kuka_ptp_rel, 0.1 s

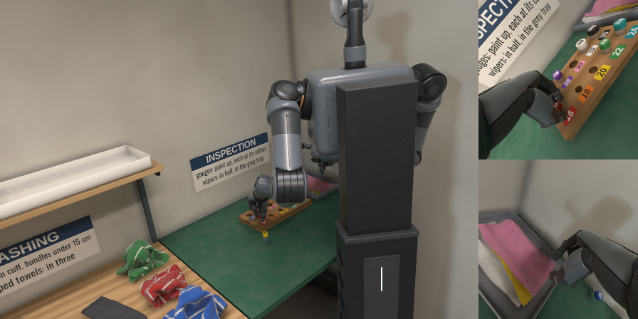R joints 19 8 -57 88 -20 -89 98, 511 6 113, 10 6 -99, 82 -56 5, 11, tips 17 27 124, 25 66 125, 6 43 74, -13 40 67. L joints -55 13 -11 122 -21 -32 36, 259 333 49, 3 6 -100, -95 -30 -5, 23, tips 17 -28 124, 25 -66 124, 6 -68 125, -13 -41 60. Torso joints 789. Base. Camera -1007 341 770, 94 4 -34, -1 -99 -13

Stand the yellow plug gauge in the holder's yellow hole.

R: GRIP(11.7)
L: GRIP(27.0)
L: SET_ring({ring_x 0.1, ring_y -0.1, ring_z 1.6})
